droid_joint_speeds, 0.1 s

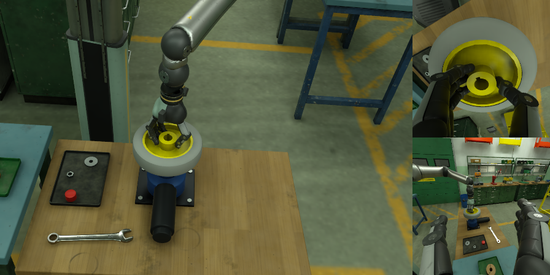R joints 48 48 -23 96 -65 42 139, 560 -122 551, 2 100 -7, 100 -1 8, 126, tips 0 -75 145, 23 74 147, 0 74 147, -23 74 147. L joints 94 73 -110 101 -72 -1 12, 464 450 213, 1 -3 -100, 27 96 -3, 46, tips 0 33 144, 23 -20 146, 0 -31 147, -23 -23 147. Torso joints 893. Camera 1364 672 1108, -72 -9 -69, -21 97 9

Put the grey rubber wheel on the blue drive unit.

[0.00, 0.00, 0.00, 0.00, 0.00, 0.00, 0.00, 0.00, 0.000, 0.000, 0.000, 0.000, 0.000, 0.000, 0.000, 0.000, 0.000, 0.000, 0.000, 0.000, 0.00, 0.00, 0.00, 0.00, 0.00, 0.00, 0.00, 0.75, 0.000, 0.000, 0.000, 0.000, 0.000, 0.000, 0.000, 0.000, 0.000, 0.000, 0.000, 0.000, 0.000]
